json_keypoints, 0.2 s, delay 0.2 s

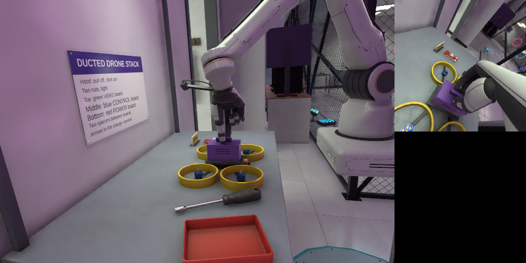R 533 70 980, 0 -2 -100, -1 -100 2, 19, tips 21 46 177, 34 86 178, 9 87 178, -14 57 94, -30 55 85. Base. Camera 383 887 1215, 28 -93 -25, -96 -27 -8
{"arm": {"points": [533.7, 72.5, 1099.7, 533.4, 89.1, 979.3, 533.1, 50.5, 980.1], "thumb": [21.0, 46.4, 176.7], "index": [33.6, 85.6, 178.2], "middle": [8.5, 87.0, 177.7], "ring": [-13.8, 57.3, 94.3], "little": [-30.5, 55.3, 84.9]}, "base": [0.0, 0.0, 0.000]}

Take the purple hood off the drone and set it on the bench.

{"arm": {"points": [533.5, 72.8, 1099.3, 532.9, 83.5, 979.0, 532.7, 55.5, 979.7], "thumb": [21.2, 49.3, 177.0], "index": [33.6, 76.8, 178.3], "middle": [8.5, 79.8, 177.7], "ring": [-13.9, 57.0, 94.1], "little": [-30.2, 55.7, 84.7]}, "base": [0.1, -0.2, 0.000]}
